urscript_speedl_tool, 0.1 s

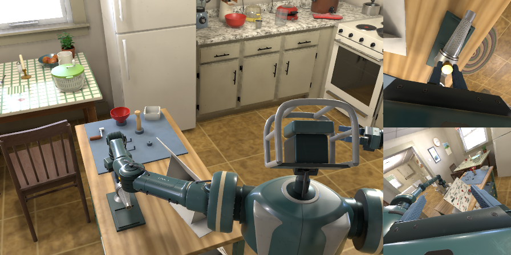R 520 719 1081, -91 7 41, 42 28 86, 110. L -312 1064 1243, 0 100 0, -82 0 -57, 24. Base. Camera 1248, 0 54 84, 100 0 0

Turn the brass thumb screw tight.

speedl(in_tool([0.000, 0.000, 0.000, 0.00, 0.00, 0.00]), a=5) # right
rq_move(0) # right
speedl(in_tool([0.000, 0.000, 0.000, 0.00, 0.00, 0.00]), a=5) # left
rq_move(171) # left
set_base([0.000, 0.000, 0.00])
